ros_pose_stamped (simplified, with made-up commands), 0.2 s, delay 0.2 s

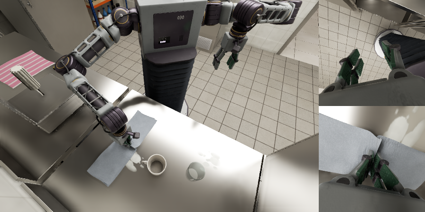R 566 -355 19, 1 0 -100, 72 -70 1, 5. L 370 189 250, 1 0 -100, -18 -98 0, 62. Camera 847 -264 705, -55 15 -82, 24 97 2
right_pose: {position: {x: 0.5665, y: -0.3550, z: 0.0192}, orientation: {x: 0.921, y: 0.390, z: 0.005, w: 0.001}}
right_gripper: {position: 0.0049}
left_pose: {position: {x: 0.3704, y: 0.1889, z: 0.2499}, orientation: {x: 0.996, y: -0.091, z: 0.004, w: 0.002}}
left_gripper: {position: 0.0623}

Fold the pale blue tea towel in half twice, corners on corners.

right_pose: {position: {x: 0.5646, y: -0.3539, z: 0.0216}, orientation: {x: 0.921, y: 0.390, z: 0.000, w: -0.001}}
right_gripper: {position: 0.0052}
left_pose: {position: {x: 0.3704, y: 0.1888, z: 0.2500}, orientation: {x: 0.996, y: -0.091, z: 0.004, w: 0.002}}
